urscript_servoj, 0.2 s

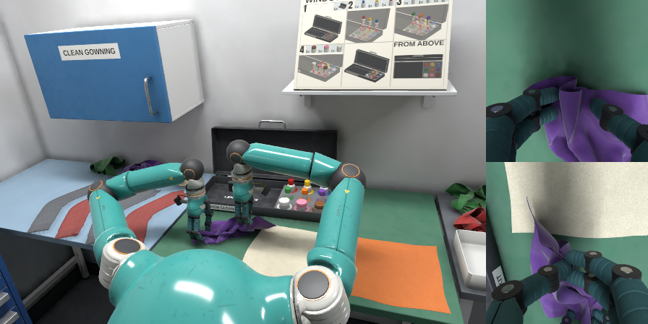R joints 140 40 -69 100 105 -99 -87, 444 36 82, 9 1 -100, -100 1 -9, 0, tips 0 -4 142, 12 7 145, -12 6 144. L joints 112 78 -52 126 -74 101 72, 419 188 16, -1 -1 -100, 100 -9 -1, 33, tips 0 34 145, 12 -16 145, -12 -17 145. Torso joints 263. Base. Camera -415 -303 698, 85 33 -42, 33 -94 -8
servoj([2.4363, 0.7069, -1.1970, 1.7500, 1.8293, -1.7330, -1.5140]) # right
rq_move(255) # right
set_thumb([0.000, -0.004, 0.142]) # right
set_index([0.012, 0.007, 0.145]) # right
set_middle([-0.012, 0.006, 0.144]) # right
servoj([1.9487, 1.3544, -0.9037, 2.2056, -1.2833, 1.7712, 1.2635]) # left
rq_move(189) # left
set_thumb([0.000, 0.034, 0.145]) # left
set_index([0.012, -0.016, 0.145]) # left
set_middle([-0.012, -0.017, 0.145]) # left
set_torso([0.263])
set_base([0.000, 0.000, 0.0000])

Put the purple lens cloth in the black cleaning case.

set_thumb([0.000, 0.008, 0.135]) # right
set_index([0.012, -0.005, 0.139]) # right
set_middle([-0.012, -0.003, 0.140]) # right
servoj([1.9450, 1.3528, -0.9068, 2.2054, -1.2792, 1.7713, 1.2623]) # left
rq_move(194) # left
set_thumb([0.000, 0.031, 0.145]) # left
set_index([0.012, -0.015, 0.146]) # left
set_middle([-0.012, -0.016, 0.146]) # left
